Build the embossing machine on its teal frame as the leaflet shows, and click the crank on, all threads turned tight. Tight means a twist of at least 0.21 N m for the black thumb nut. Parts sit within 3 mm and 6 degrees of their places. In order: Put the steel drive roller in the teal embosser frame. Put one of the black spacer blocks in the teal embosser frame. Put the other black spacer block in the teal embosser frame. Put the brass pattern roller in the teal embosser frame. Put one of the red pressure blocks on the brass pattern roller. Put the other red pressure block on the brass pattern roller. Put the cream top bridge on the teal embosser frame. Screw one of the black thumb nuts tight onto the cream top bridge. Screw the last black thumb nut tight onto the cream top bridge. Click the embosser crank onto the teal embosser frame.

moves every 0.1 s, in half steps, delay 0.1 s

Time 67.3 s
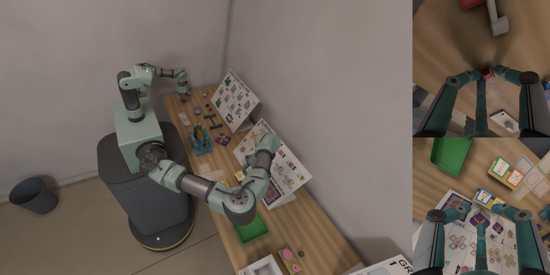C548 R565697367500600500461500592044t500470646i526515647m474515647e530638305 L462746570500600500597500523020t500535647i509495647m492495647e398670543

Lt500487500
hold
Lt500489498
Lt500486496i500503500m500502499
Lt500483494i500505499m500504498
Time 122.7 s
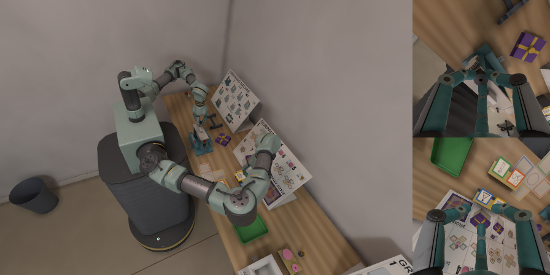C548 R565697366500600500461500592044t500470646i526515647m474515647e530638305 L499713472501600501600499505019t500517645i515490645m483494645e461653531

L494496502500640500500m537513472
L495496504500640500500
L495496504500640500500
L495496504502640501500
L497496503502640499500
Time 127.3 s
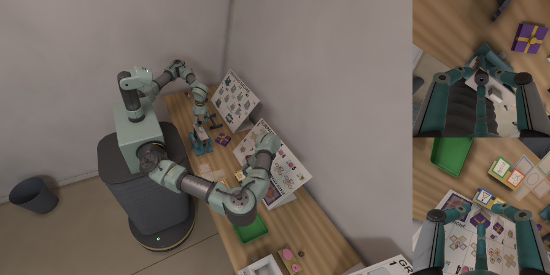C548 R565697366500600500461500592044t500470646i526515647m474515647e530638305 L499713472501600501598499518035t500526646i523488646m478487646e461655531

L498498501498360499500
L498498499499360498500
L496498499500360500500
L496498499500360500500
L498498501498360501500
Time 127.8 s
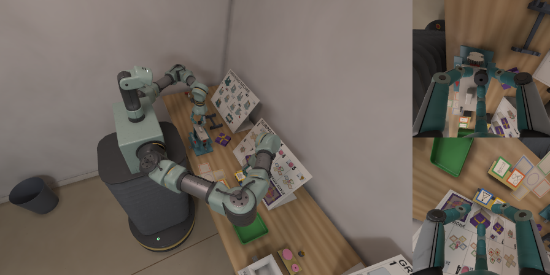C548 R565697366500600500461500592044t500470646i526515647m474515647e530638305 L499713472501600501534499594035t500526646i523488646m478487646e462663531

L498498501498360499500
L498498501499366498500
L496500501499406498500
L498498501500450500500
hold
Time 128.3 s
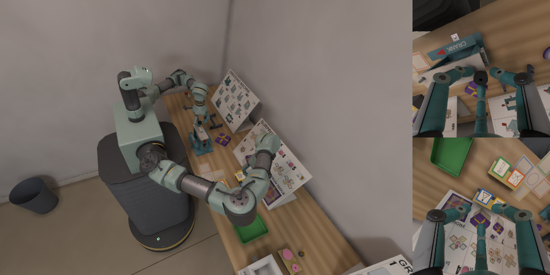C548 R565697366500600500461500592044t500470646i526515647m474515647e530638305 L499713472501600500438500579035t500526646i523488646m478487646e463671530

hold
hold
L496498499500502500500t500496500i497501500m502501501
L496498499500504500500t500495500i496502500m503502501
Li496502500
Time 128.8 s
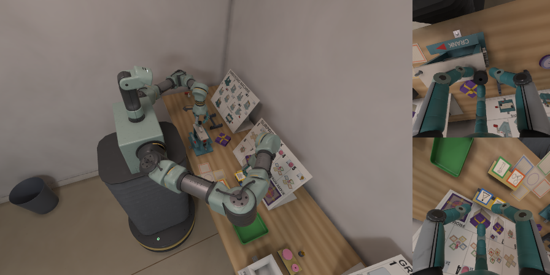C548 R565697366500600500461500592044t500470646i526515647m474515647e530638305 L499713472500600500436500577031t500523646i521488646m480488647e463671529

L498498501500514500500t500495500i496502500m505503500
L498498501500550500500t500496500i496502500m505503500
L498498501500594500500t500498499i497502499m504502498
L496500501500626500500t500487493i483510490m518510489
L496498501500638500500t500477486i471517479m530516478
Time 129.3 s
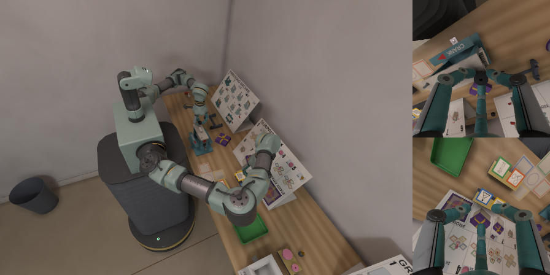C548 R565697366500600500461500592044t500470646i526515647m474515647e530638305 L499713472500600500476500597022t500518646i517490646m483491646e462667530

L496498501502640499500t500474484i468519475m534518474
L498496501502640499500t500473483i467520473m536519471
L498496501500640500500m536519470
L498496501501640502500t500473483i467519473
L498496499500640500500
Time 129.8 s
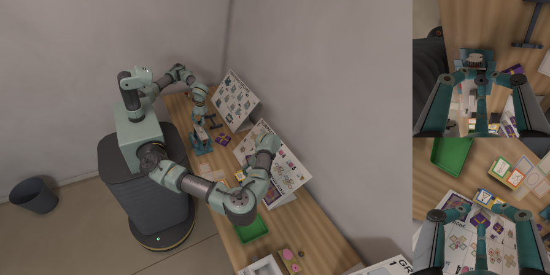C548 R565697366500600500461500592044t500470646i526515647m474515647e530638305 L499714472501600500563499577019t500517645i515492645m483492646e462661531

L496496499502640499500
L496496499500640500500
L496496499501640502500
L496496499501640502500
L496496499502640499500
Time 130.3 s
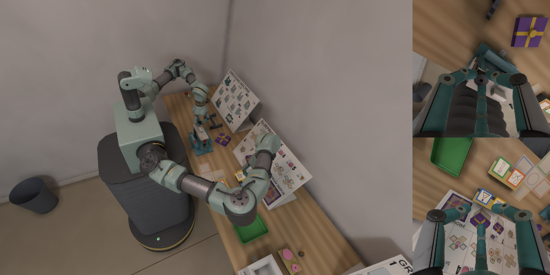C548 R565697366500600500461500592044t500470646i526515647m474515647e530638305 L499714472500600500597500475019t500517645i515492645m483492646e461652531

L494496500500640500500
L494496500500640500500
L494496502501640502500
L494496502502640501500
L494496502502640499500
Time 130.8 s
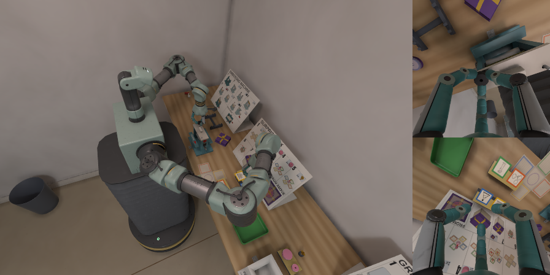C548 R565697366500600500461500592044t500470646i526515647m474515647e530638305 L499714472500600500528500404019t500517645i515492645m483492646e461646530

L494496502500640500500
L494496502500640500500
L495496504501640502500
L495496504502640501500
L495496504502640501500
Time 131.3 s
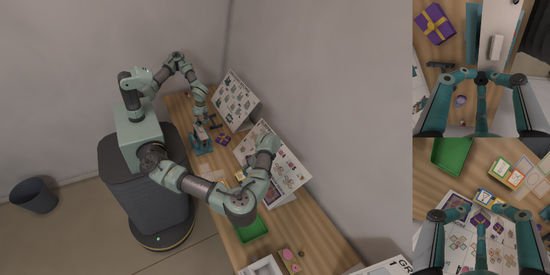C548 R565697366500600500461500592044t500470646i526515647m474515647e530638305 L499714471500600500431500427019t500517645i516492645m484491645e460640529

L495496504500640500500
L495496504500640500500
L497496503500640500500
L497496503502634499500
L497496503502594499500
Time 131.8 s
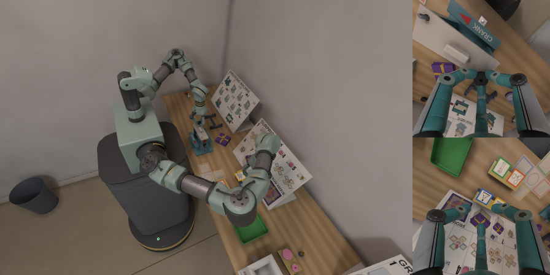C548 R565697366500600500461500592044t500470646i526515647m474515647e530638305 L499714472501600500402501521019t500517645i516492645m484491646e460636527

L497496503500550500500
Li466517472
hold
hold
L499496502502498499500t500479488i473514481m529516480
L499496502502496499500t500493497i490505495m511506495
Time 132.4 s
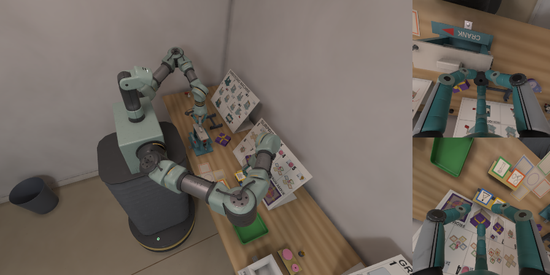C548 R565697366500600500461500592044t500470646i526515647m474515647e530638305 L499714472501600500410501543019t500517645i515491645m484491646e460635527

L499496502502494499500t500501500i501500500m499500500
L499496502500486500500t500502500i501499500m498499500
L499498502500450500500t500503500i502499500m498499500
L498498501500406500500t500503500m498499500
L498498501499374498500
